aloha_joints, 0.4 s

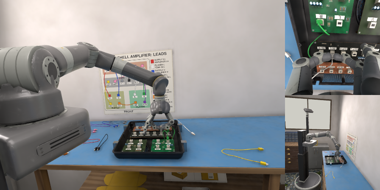R joints -32 78 -62 88 -83 -76 40, 661 -66 56, -1 1 -100, -37 93 2, 4, tips 0 -15 159, 30 95 177, 0 12 161, -30 95 176. Torso joints 892. Base. Camera -128 -424 437, 85 50 -19, 49 -87 -8
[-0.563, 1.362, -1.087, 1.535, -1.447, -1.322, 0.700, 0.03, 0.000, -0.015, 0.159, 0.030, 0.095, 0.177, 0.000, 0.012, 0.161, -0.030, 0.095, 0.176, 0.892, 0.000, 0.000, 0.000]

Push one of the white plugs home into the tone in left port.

[-0.557, 1.376, -1.076, 1.529, -1.443, -1.314, 0.696, 0.00, 0.000, 0.002, 0.147, 0.030, 0.095, 0.176, 0.000, -0.014, 0.142, -0.030, 0.094, 0.177, 0.891, 0.000, 0.000, 0.000]
